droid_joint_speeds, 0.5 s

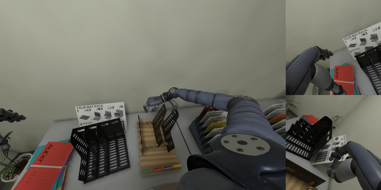R joints 45 68 -67 94 128 -43 -80, 496 -265 1089, 15 26 -95, 29 91 29, 20, tips 15 29 124, 23 64 126, 6 64 125, -10 40 66, -22 39 59. L joints 48 64 -22 127 64 -98 43, 469 309 1328, 0 0 -100, -100 0 0, 96, tips 15 12 123, 21 -106 124, 4 -106 125, -12 -107 122, -28 -104 102. Torso joints 937. Base. Head -26 43. Camera 125 -36 1654, 66 -32 -68, -43 -90 0

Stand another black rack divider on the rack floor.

[-0.26, 0.16, 0.25, -0.64, 0.64, -0.59, -0.83, 0.79, 0.000, 0.000, 0.000, 0.000, 0.000, 0.000, 0.000, 0.000, 0.000, 0.000, 0.000, 0.000, 0.000, 0.000, 0.000, 0.00, 0.00, 0.00, 0.00, 0.00, 0.00, 0.00, 0.00, 0.000, 0.000, 0.000, 0.000, 0.000, 0.000, 0.000, 0.000, 0.000, 0.000, 0.000, 0.000, 0.000, 0.000, 0.000, -0.001, 0.000, 0.000, 0.000, 0.00, 0.00]
